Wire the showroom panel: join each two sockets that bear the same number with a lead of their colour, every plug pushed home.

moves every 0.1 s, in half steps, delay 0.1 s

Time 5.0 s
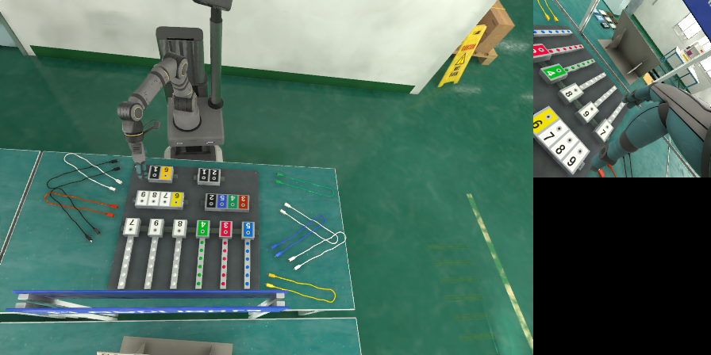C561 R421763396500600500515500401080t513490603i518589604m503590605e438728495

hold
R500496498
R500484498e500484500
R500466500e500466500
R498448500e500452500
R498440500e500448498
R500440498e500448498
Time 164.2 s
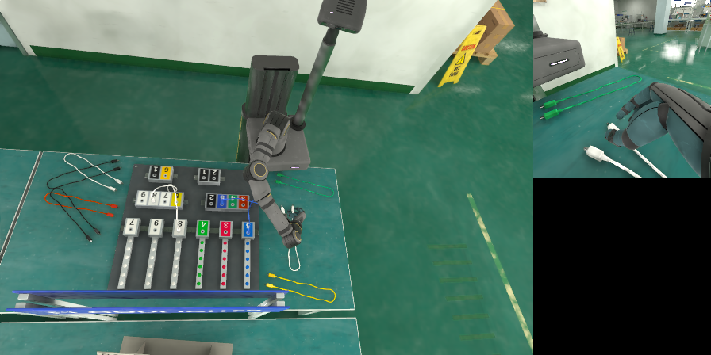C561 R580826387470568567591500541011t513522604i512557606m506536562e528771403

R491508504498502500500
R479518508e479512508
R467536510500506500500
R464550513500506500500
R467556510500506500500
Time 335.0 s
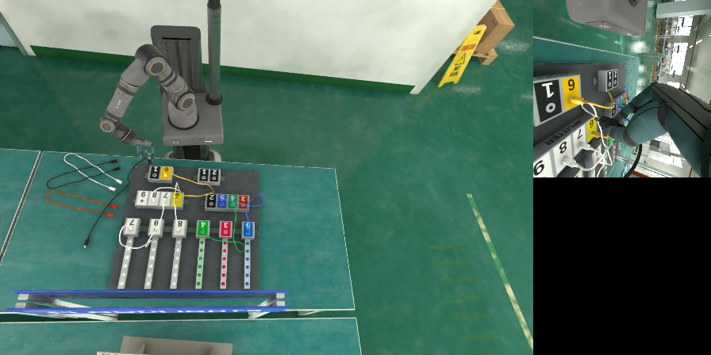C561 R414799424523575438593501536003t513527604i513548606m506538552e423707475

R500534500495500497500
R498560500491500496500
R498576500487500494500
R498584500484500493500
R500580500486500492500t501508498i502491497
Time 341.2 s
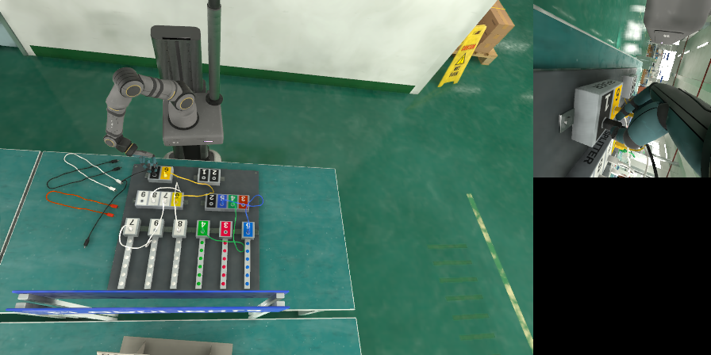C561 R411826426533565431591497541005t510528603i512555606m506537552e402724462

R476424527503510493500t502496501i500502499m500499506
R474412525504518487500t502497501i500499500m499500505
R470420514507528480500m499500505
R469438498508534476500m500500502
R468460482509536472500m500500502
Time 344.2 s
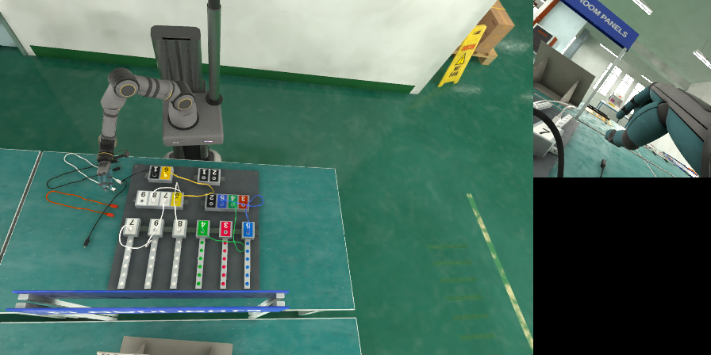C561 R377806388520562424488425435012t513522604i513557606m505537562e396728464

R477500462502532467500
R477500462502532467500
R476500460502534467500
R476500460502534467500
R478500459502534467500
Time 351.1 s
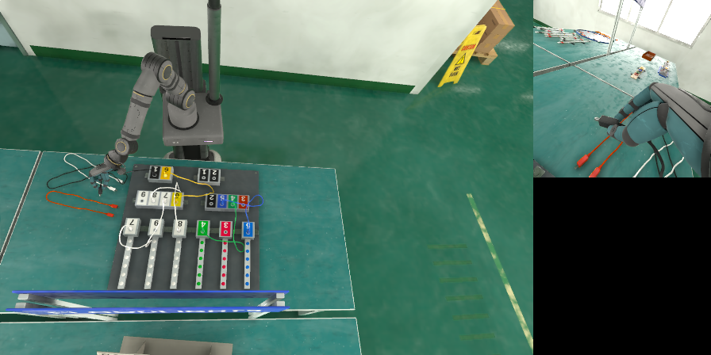C561 R378790385495589455402488487002t513529604i514548605m506538552e429707468

R592464581532484510500
R597470575532484510500
R603474572534484510500
R608480567534484510500
R611486563536484510500
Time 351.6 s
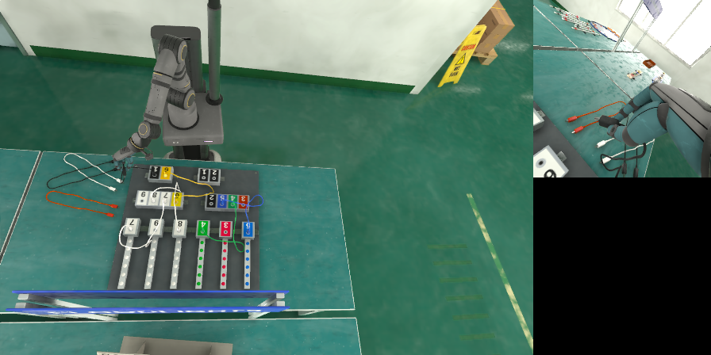C561 R396783402491596474405484474002t513529604i514548605m506538552e441702488

R616492558536484510500
R620498553536484510500e517504538
R623504546536482510500e512502518
R624508542536482510500
R624516534539482511500
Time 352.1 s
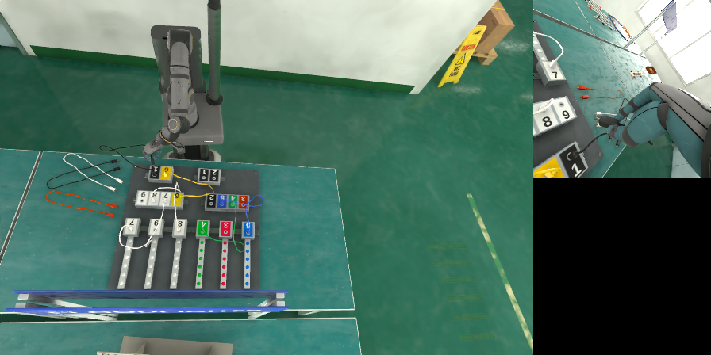C561 R424782416484599500411485457002t513529604i514548605m506538552e446702499

R624522530541482511500
R622530522541480511500
R617538517541480511500
R610546510541480513500
R599552506541480513500
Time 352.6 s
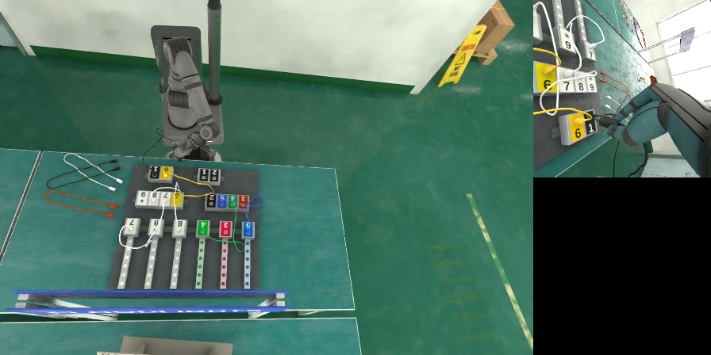C561 R450787423472593525419492441002t513529604i514548605m506538552e445702486

R588558502541480511500
R577566498539482511500
R568584493532484510500
R557600491526488507500
R539604493515492503500
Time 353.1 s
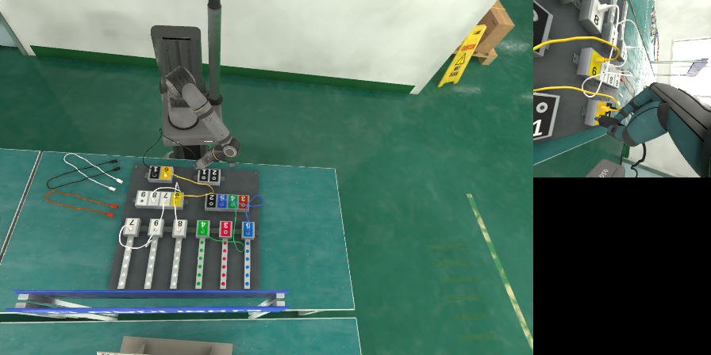C561 R466800424460580544428502431002t513529604i514548605m506538552e451712458

R523596494506496501500
R509576496
R502556498
R500532498
Rt502510497i501490497
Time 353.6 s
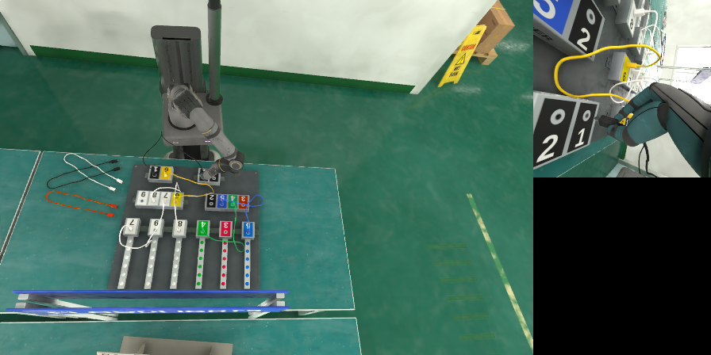C561 R472820423457576548430505428002t513529604i514548605m506538552e458725445

Rt502506498i501494498
hold
hold
hold
hold
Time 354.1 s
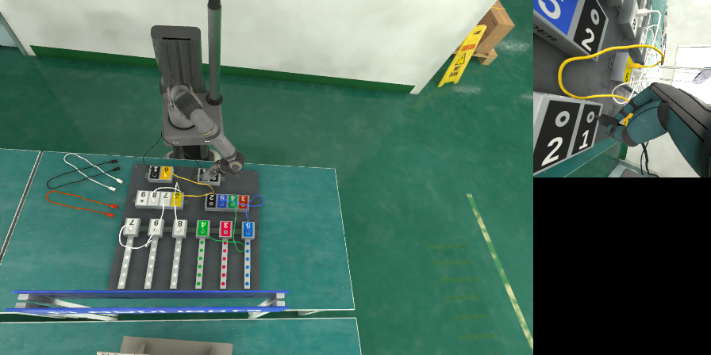C561 R472821423457577548430506428003t515528604i514549605m506538552e458726444

R496500499
hold
hold
R498498500
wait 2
R502500498508500509500t500506499
R502502498517500517500
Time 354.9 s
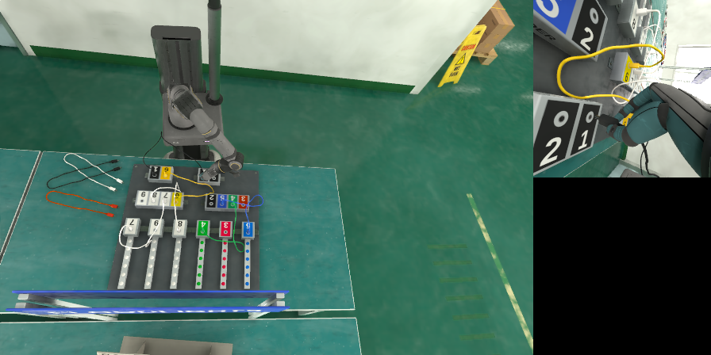C561 R471821423457577548430506428003t515528604i514549605m506538552e458726444

R504504497523500524500
R504506497523500524500
R502504498515500517500
hold
hold
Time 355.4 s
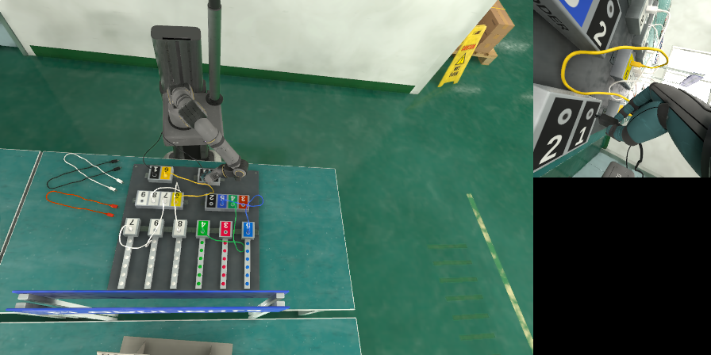C561 R472821423447562557430505429003t515528604i514549605m506538552e463734440

R498498500500500502500
hold
hold
R500504498504500497500
R499508496509500494500
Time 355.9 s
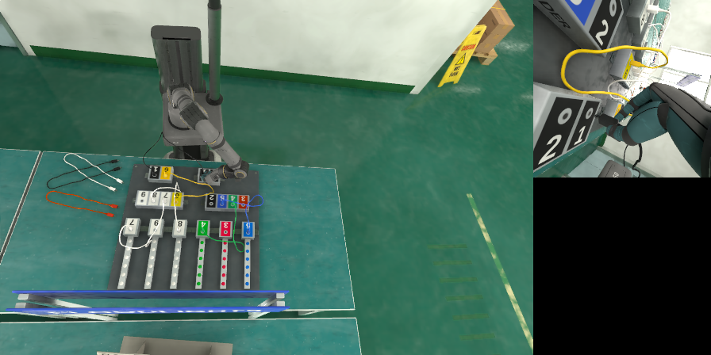C561 R472821423446561558429504429003t515528604i514549605m506538552e464735439

R499510496
Rt499507498
R498506500
R498506500
R498508500
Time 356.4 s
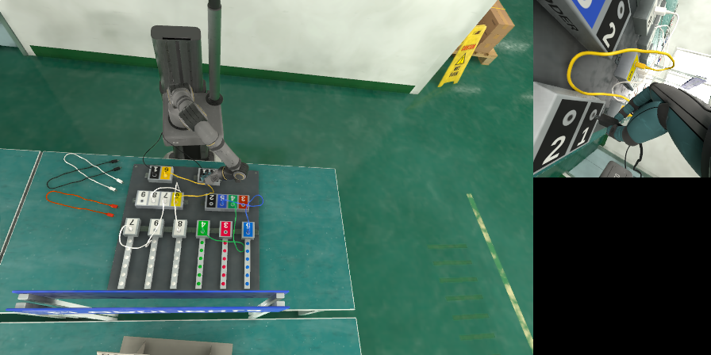C561 R472823422447560560430509430003t514528604i514549605m506538552e463736438

R500508500500502498500
R498506498500510498500
R498506498500518500500t502508498i501493498
R496504499500526500500t502509497i501491497
R496504499500528500500t503511496i502489496
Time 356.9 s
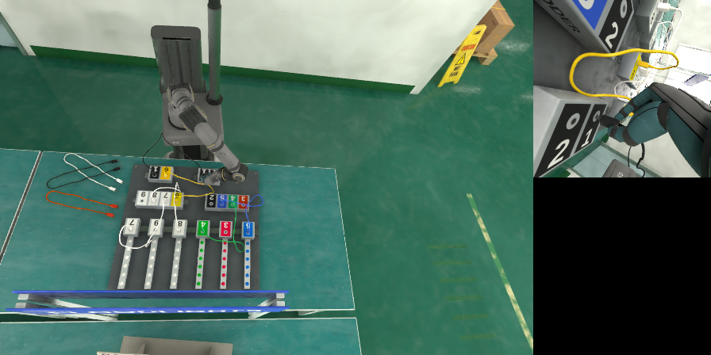C561 R472824422449560562427509432003t512528604i514549605m506538552e463737438

R496504499500530500500t503513495i502487495
R496504499500528500500t503514495i502485494
R494504499500530500500t504515494i503484493
R494504499500528500500
Ri503484494
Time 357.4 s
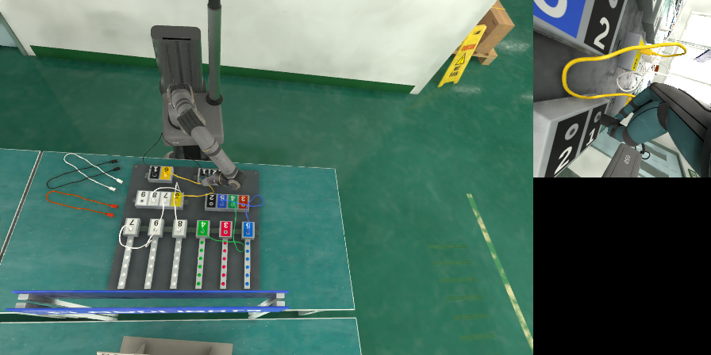C561 R472824422465560572414509450002t513529604i513549605m506538552e461740435

R498502500500510498500
hold
hold
hold
R503504504500486500500t503523490i504476487m500500501
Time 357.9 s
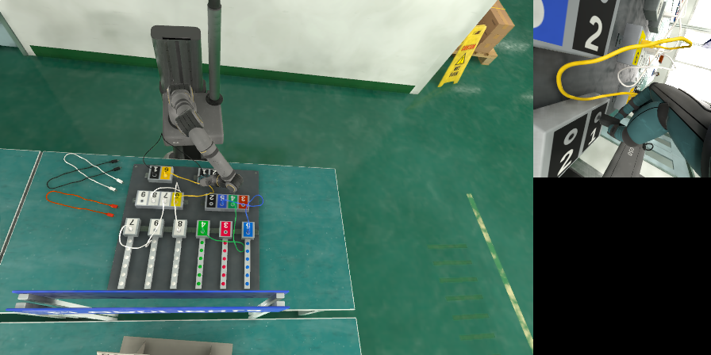C561 R472825422471560574410509458002t514529603i514549605m506538552e460741435

R505508505500472500500t505529485i506470482
R507510507502462500500
R507514507502460500500t505530484
R508514509500460500500i507470482
R506516509500460500500
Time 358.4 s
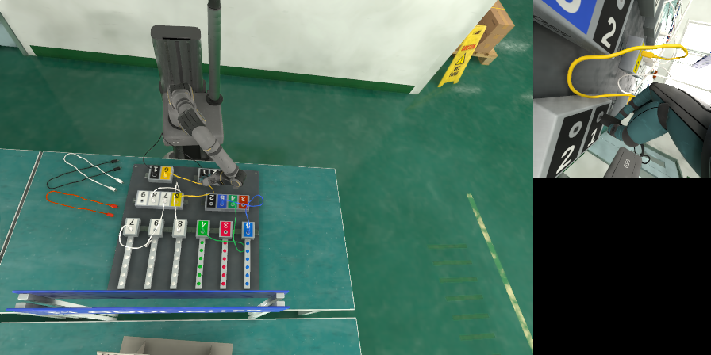C561 R472825423460560569417509444001t514529603i513548605m506538553e462740436

R506514509500460498500
R506514509502460498500
R506514509502460498500t503528485m500500499
R506516509502460498500
R503516507502472498500
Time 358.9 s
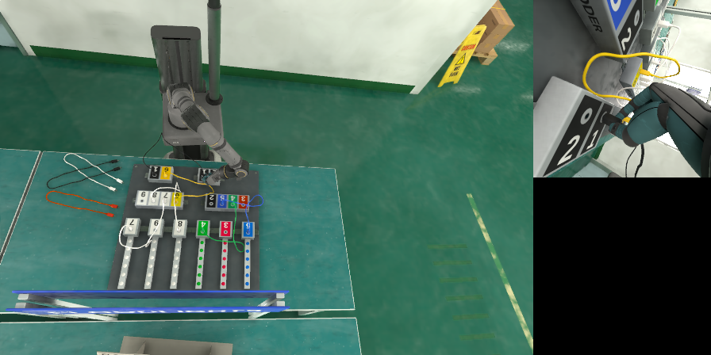C561 R473827423439560552440508421000t514532602i513551605m506538553e465737439

hold
hold
hold
R498506500t502514495i503481493
R498500500t501500500i500499500
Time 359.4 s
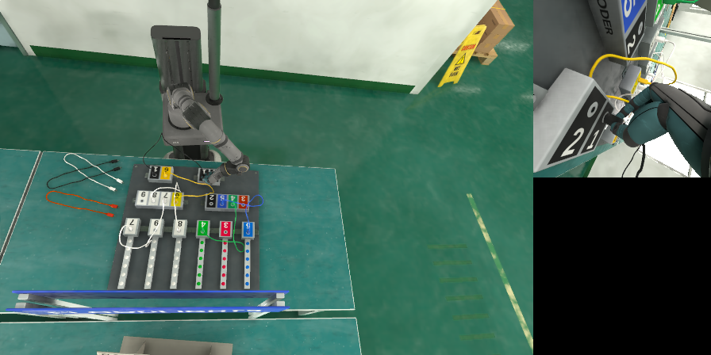C561 R473827424433560545450508414000t512533601i513552606m506538552e466736440

R500500498t500499500i500501500
R502500498t500498500i500501500
R511498494500498500500t500498500i500501499
R523490490t500498500i500501499
R530470486t500497500i500502499
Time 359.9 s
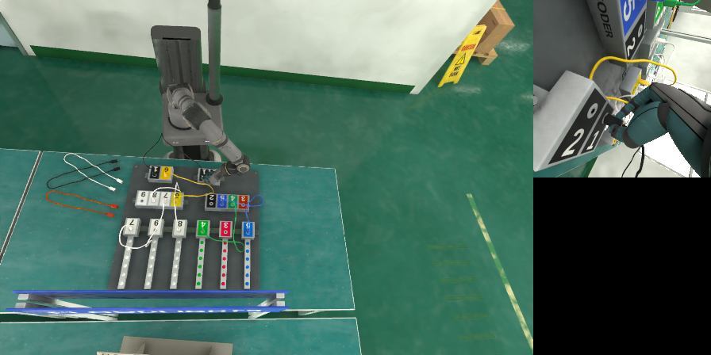C561 R474827423434560545450509414004t512531602i512556606m506538552e466735440

R530446484498500498500m500500501
R525422483489502496500t500496501i500501500m500499504
R519410480479506494500t500496502m500498506
R493418475468508490500t500496502i500499500m500498506
R464434472461510487500t500497502m500500504
